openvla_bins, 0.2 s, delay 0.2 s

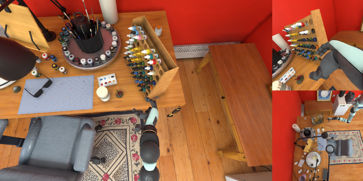R 26 74 670, -52 -39 76, 77 -59 23, 69, tips 15 4 124, 24 88 125, 5 89 125, -11 40 66, -27 38 59. Base. Camera 813, 0 -36 -93

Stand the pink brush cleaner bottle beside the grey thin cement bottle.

128 128 128 128 128 128 183 128 128 128 128 128 128 128 128 128 128 128 128 128 128 128 130 175 128
